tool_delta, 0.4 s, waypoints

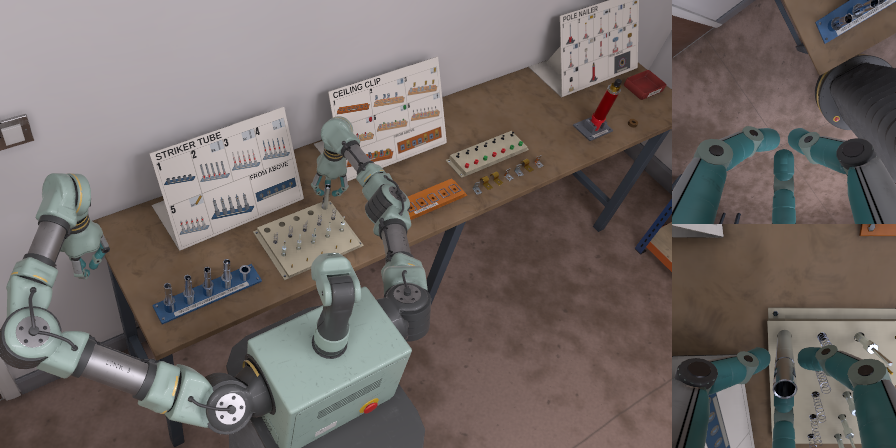R 159 1588 1401, 0 100 0, 3 0 -100, 28, tips 0 -22 147, 19 11 146, -19 11 147. L -389 1298 872, 0 100 0, 85 0 52, 9, tips 0 13 147, 11 -6 146, -11 -6 147. Base. Camera 1687, 9 78 62, 99 -11 0

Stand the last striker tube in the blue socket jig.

R500502500500500500499t500501500i500500500m500500500 L500500500500500500501t500500500i500500500m500500500 B500500500
